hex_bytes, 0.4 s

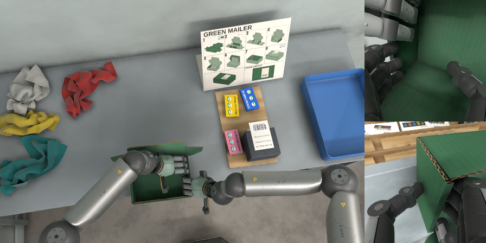R 38 1262 173, -42 87 27, -90 -35 -25, 5, tips 0 -10 143, 23 14 146, 0 13 146, -23 13 146. L -25 1232 220, 40 91 8, -91 41 -12, 62, tips 0 40 145, 23 -44 147, 0 -39 147, -23 -39 146. Base. Camera 1302, 0 95 32, 100 0 0

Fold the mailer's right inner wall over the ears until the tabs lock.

800800800800800800F0E8007C080D80085380D80083480D80085781D80080080080080080081580080080080083E7EF800800800800800800800800800
